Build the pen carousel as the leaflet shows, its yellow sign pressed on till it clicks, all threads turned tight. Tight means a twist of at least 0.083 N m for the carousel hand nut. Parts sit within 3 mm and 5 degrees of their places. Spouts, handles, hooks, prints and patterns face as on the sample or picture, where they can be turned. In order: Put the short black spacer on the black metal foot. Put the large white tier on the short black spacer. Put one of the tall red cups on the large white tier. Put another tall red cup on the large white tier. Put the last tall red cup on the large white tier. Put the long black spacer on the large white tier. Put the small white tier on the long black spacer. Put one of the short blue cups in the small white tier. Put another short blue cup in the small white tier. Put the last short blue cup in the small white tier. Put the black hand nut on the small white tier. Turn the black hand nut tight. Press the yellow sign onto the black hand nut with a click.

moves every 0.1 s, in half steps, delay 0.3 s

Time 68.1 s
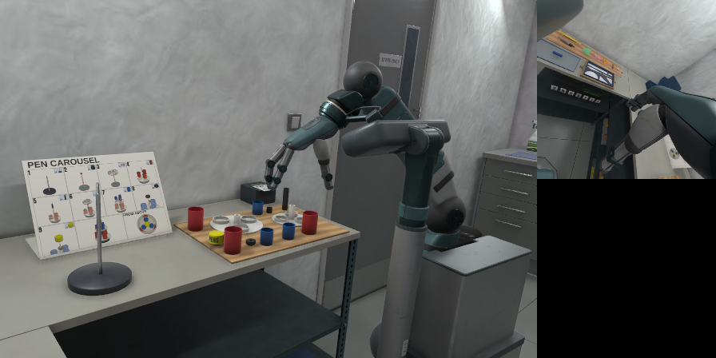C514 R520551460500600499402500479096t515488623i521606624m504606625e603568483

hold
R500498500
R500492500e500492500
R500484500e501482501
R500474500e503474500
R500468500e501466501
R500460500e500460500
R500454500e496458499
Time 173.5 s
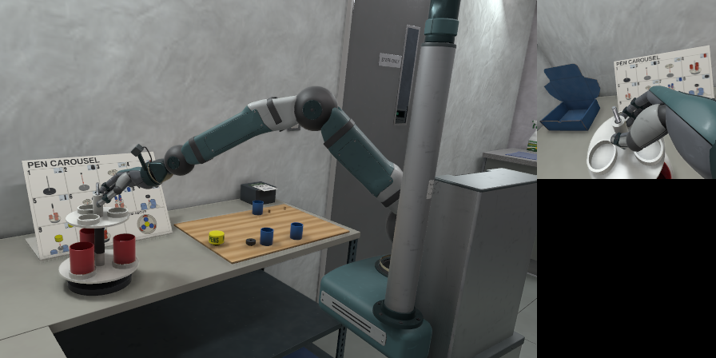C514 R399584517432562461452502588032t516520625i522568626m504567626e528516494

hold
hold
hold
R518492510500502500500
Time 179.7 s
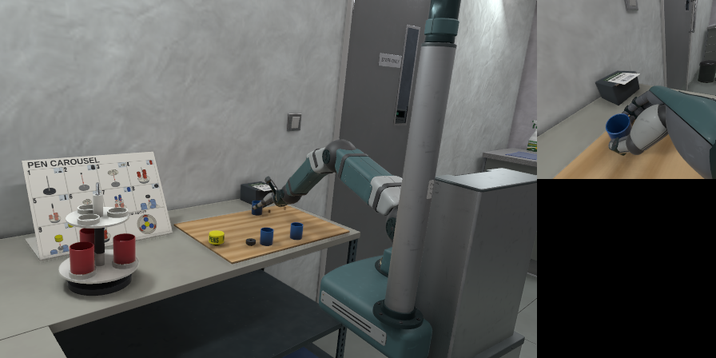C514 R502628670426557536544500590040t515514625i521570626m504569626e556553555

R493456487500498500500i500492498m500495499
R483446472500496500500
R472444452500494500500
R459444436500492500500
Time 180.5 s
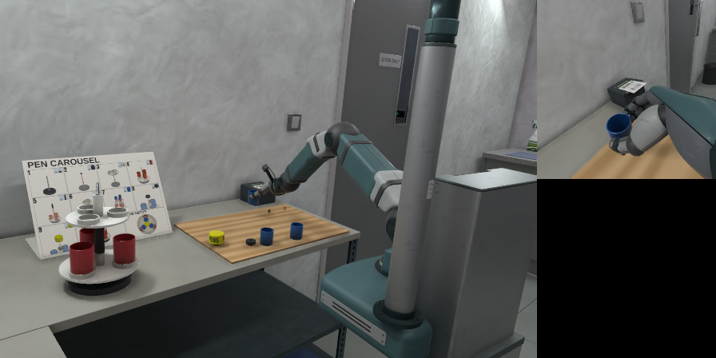C514 R496614660425557533540500592038t515516624i521569625m504569625e555538549

R441466410499486499500
R441466410500486500500
R441468410500484500500
R441470410500484500500
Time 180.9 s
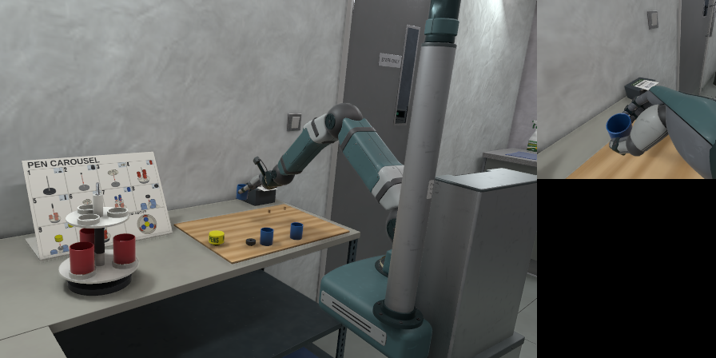C514 R485605642422557526531500595038t515516624i521569625m504569625e553525539

R439472408499484501500
R439472408499484501500
R439472408500484500500
R439474408499482499500
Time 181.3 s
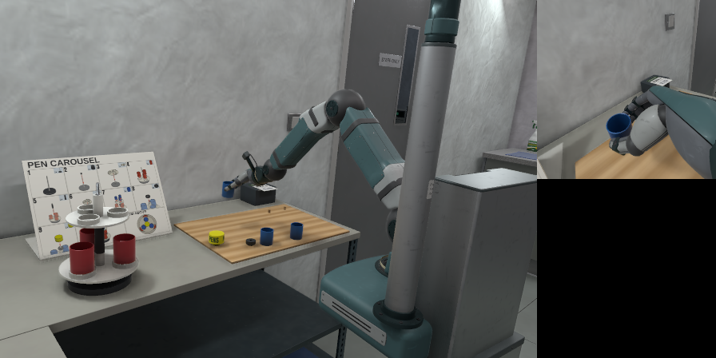C514 R473598623420557517521499598038t515516624i521569625m504569625e551516528

R439476408499482499500
R439474408500482500500
R441474407500482500500
R439476405500482500500
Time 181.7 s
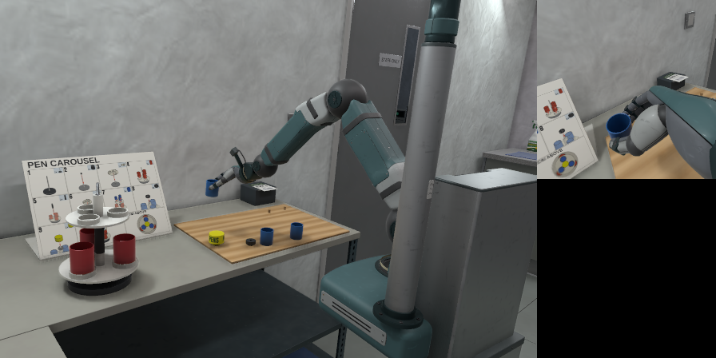C514 R461592603418557507509500600038t515516624i521569625m504569625e550511519

R441476407500482500500
R441476407500482500500
R439476405500482500500
R441478407500482500500
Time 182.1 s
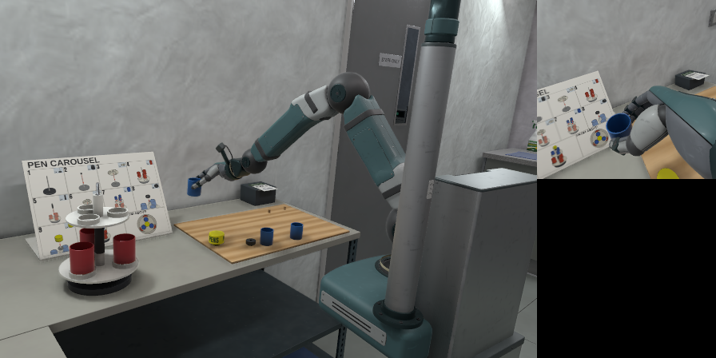C514 R448587583418558497496500600038t515516624i521569625m504569625e548507511

R439478408499482501500
R439480405499482501500
R439482405500482500500
R441484407500482500500
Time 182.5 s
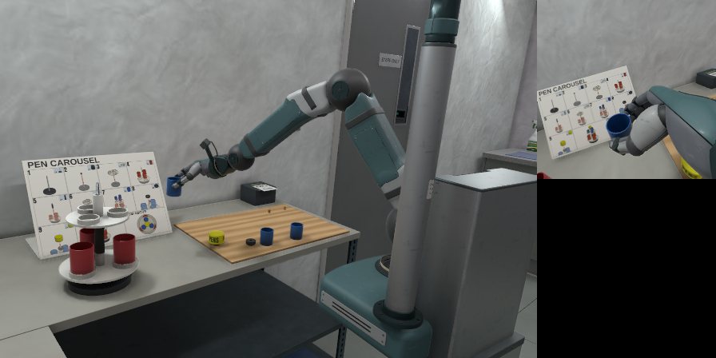C514 R436582564420558486482500598038t515516624i521569625m504569625e547505504

R441488407500482500500
R443492410500482500500
R450498419500484500500
R456504431500488500500
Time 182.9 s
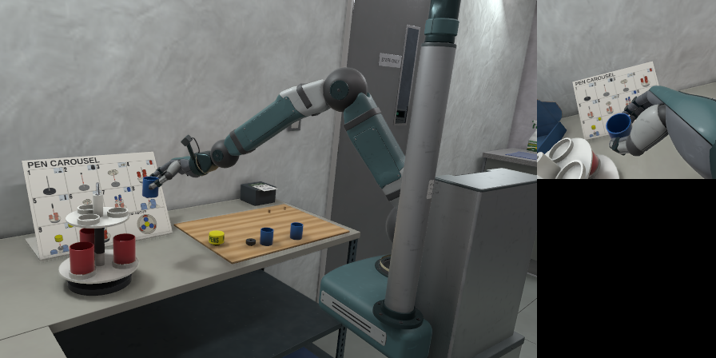C514 R424578544422557475469500595038t515516624i521569625m504569625e544505499

R467508448499490501500
R476512462499494501500
R487508479500496500500
hold
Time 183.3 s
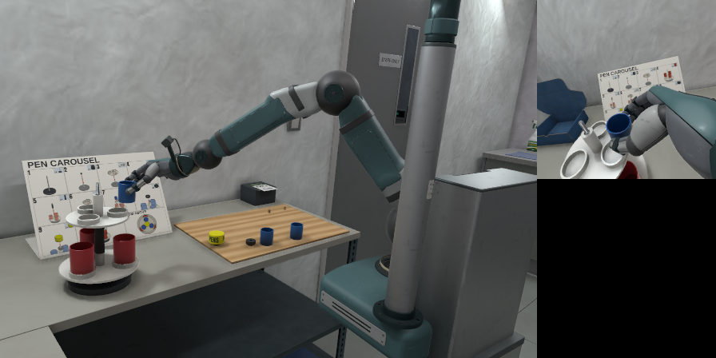C514 R413577527426558466459500591038t515516624i521569625m504569625e539507495

hold
hold
R500508503504498496500
R500516506507496493500
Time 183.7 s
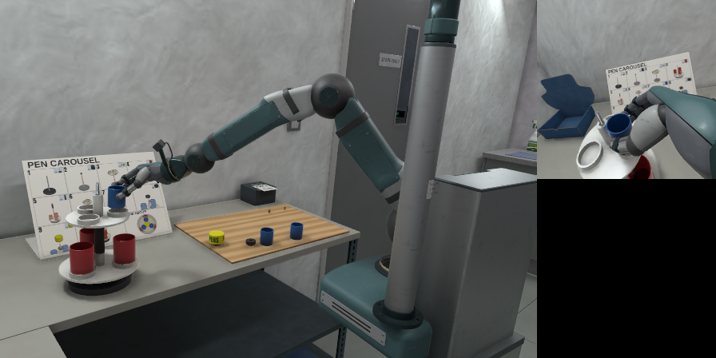C514 R410579522427558464456500590038t515516624i521569625m504569625e536509494

R500518506506496494500
R500512503
R504508501t500512499m501495499
R504506501
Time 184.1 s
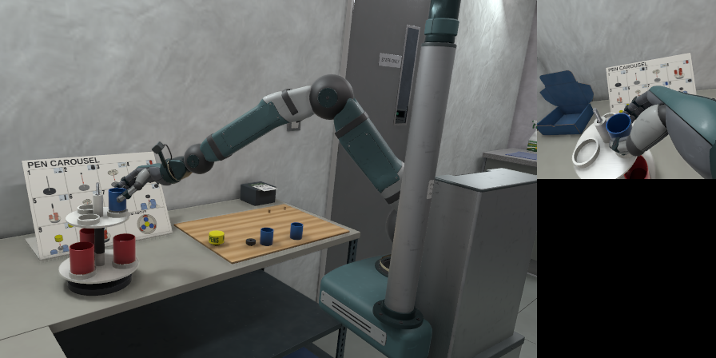C514 R410581522429561465454499589038t515516624i521569625m504569625e536509494

R500504500
R494506497
R496508499
R501510501
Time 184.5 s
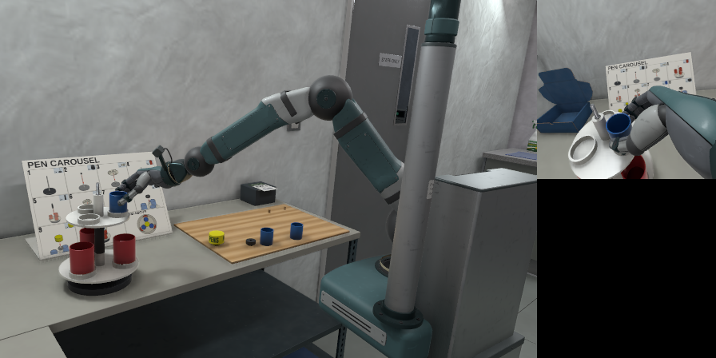C514 R410583522429562465454498589038t515516624i521569625m504568626e535510494

R500506508500502500500
R496502516
R489500520500502500500
R484500521501502501500
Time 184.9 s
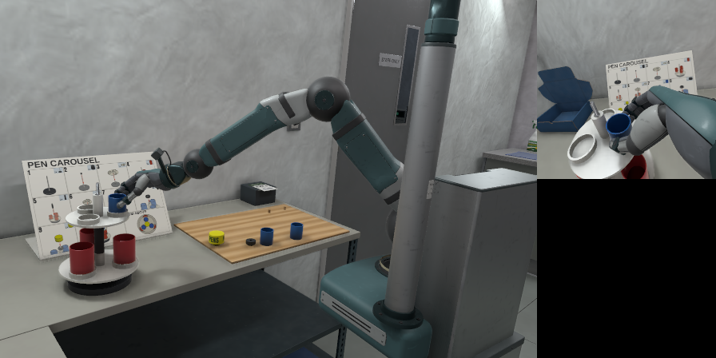C514 R410585522430562465454498589038t515516624i521569625m504568626e534510494

R480500523
R476500521500502500500
R476500516
R477500511
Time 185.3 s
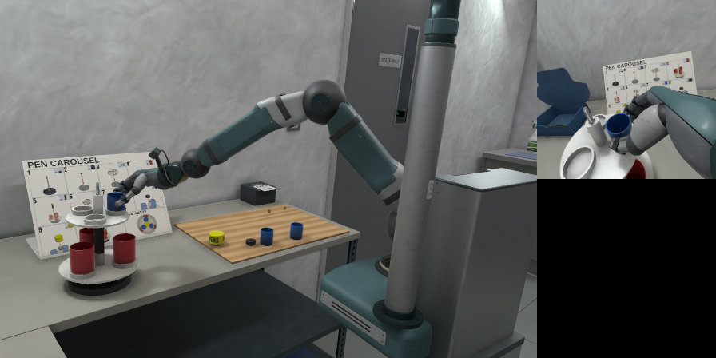C514 R407585526429561466455498589038t515516624i521569625m504568626e532512496

R482500507
R486502506
hold
hold
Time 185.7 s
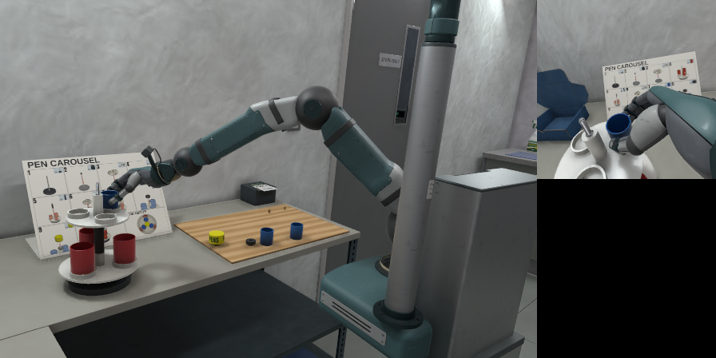C514 R402585529429562466456498590038t515516624i521569625m504568626e529516498

R500500500
hold
Rt500509499i499495499m500497498
Rt500503500i500498500m500499500
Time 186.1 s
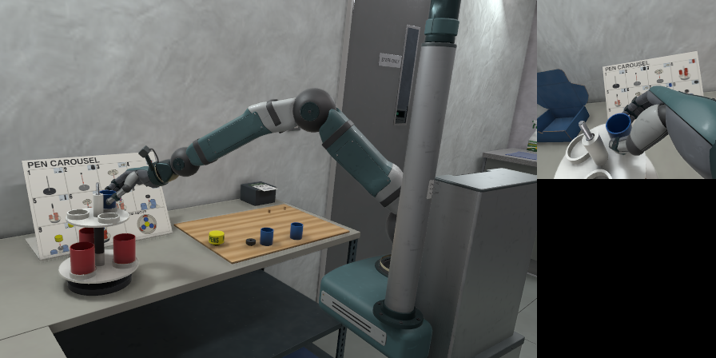C514 R400585530429562466456498590038t515516624i521569625m504568626e528517498

Rt500499500i500501500m500501500
Rt500497500i500503500m500503500
Rt500495500i500505500m500505500
Rt500484500i500519500m500521500
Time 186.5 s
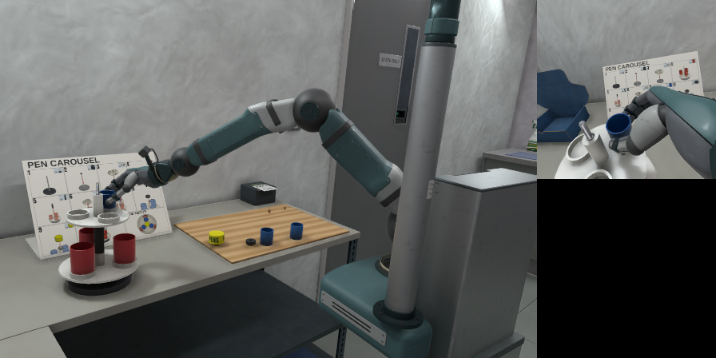C514 R400585530429562466456498590040t516515625i521570625m504569626e528517498

Rt500488500i500518500
Rt500495500
hold
Ri500501500m500501500
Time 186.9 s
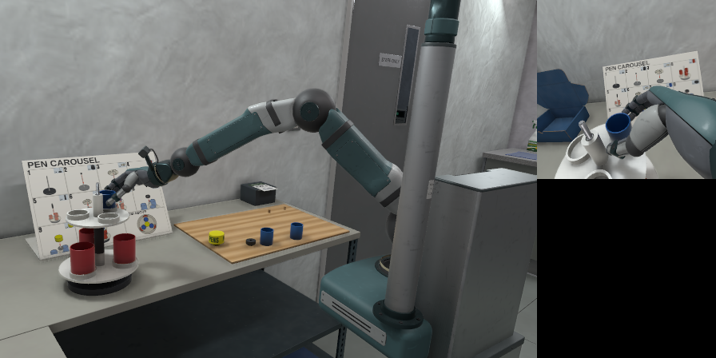C514 R400585530429562466456498590064t516504625i521583626m504583626e528517498

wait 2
R517494508500502500500
R537486517500504500500
R555482527500506500500
R566486532500508500500
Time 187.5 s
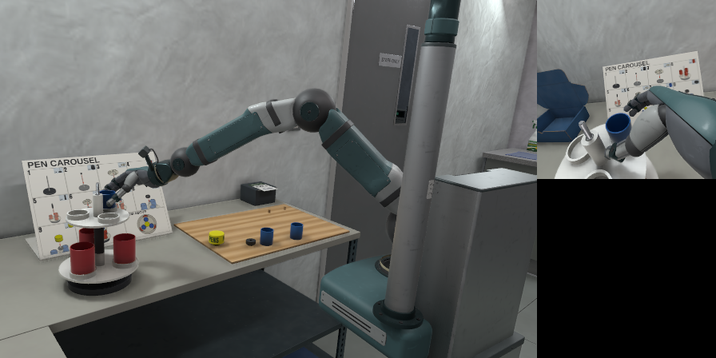C514 R400585530429562466456498590073t515503625i521590625m504591626e528517498

R579494540500510497500
R592500547500512497500
R596506548500512497500
R596510548500512497500
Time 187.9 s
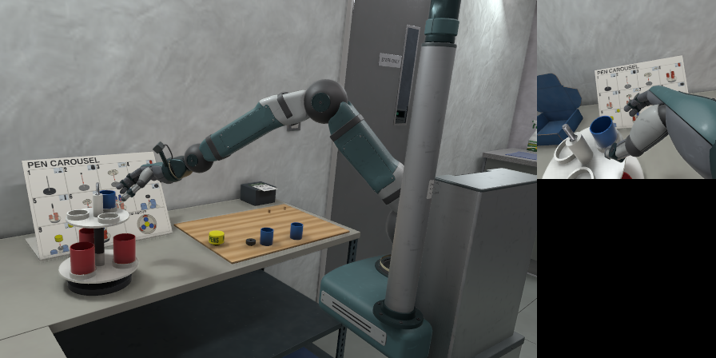C514 R411582535427561470460498592073t515503625i521590625m504591626e535511498

R595514549501514496500
R595516549501514496500
R595518549501514496500
R595520549499516496500
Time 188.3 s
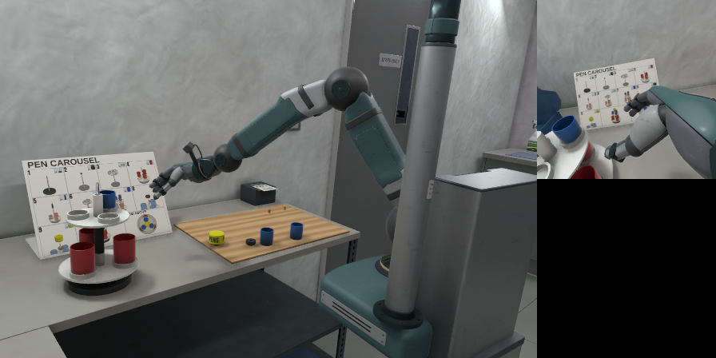C514 R431583545426563477469498595073t515503625i521590625m504591626e546504499

R593520551499516496500
R593520551500516497500
R596524551501518496500
R596524551500518494500
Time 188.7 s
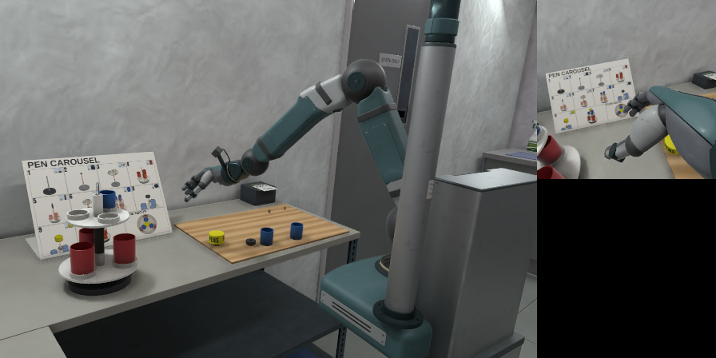C514 R451587555425565485479499598073t515503625i521590625m504591626e555500499

R593526551499518496500
R593528551499520496500
R592530549499520496500
R593530548500520497500
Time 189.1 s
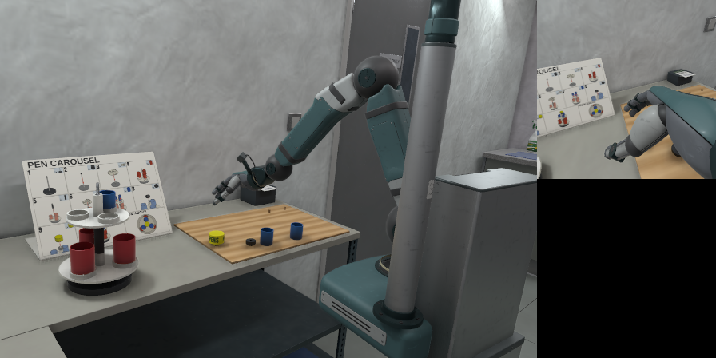C514 R471592566425566494492499600073t515503625i521590625m504591626e562497500

R595534549501520496500
R592538549500520494500
R588542548499520496500
R583546544499520496500
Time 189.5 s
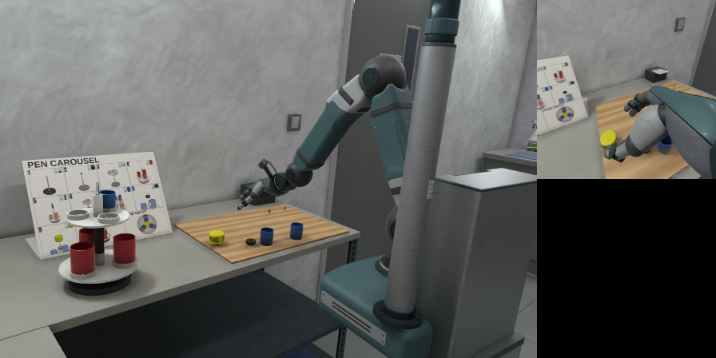C514 R490598576427568505506500600073t515503625i521590625m504591626e566497503

R571552537500516497500
R554554528500512497500
R533550518
R516542507500504500500
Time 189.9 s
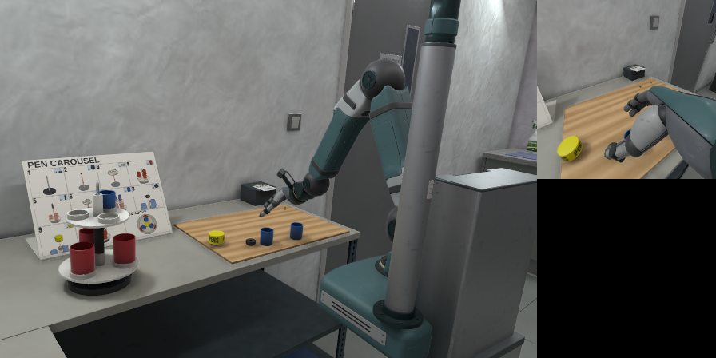C514 R509607586430570514520500598073t515503625i521590625m504591626e567499509

R507526504
hold
hold
hold
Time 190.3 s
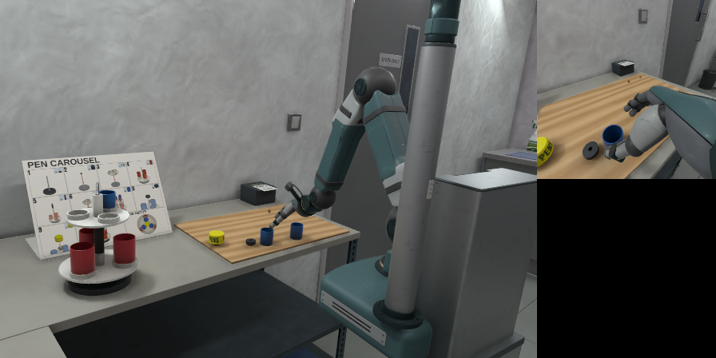C514 R516618590432571518526500597073t515503625i521590625m504591626e565504518

R492512503500498500500t500503500i500495500m500495500
R482526504
R477532506500496500500t500503500i500495500m500495500
R479532504500496500500t500503500i500495500m500495500
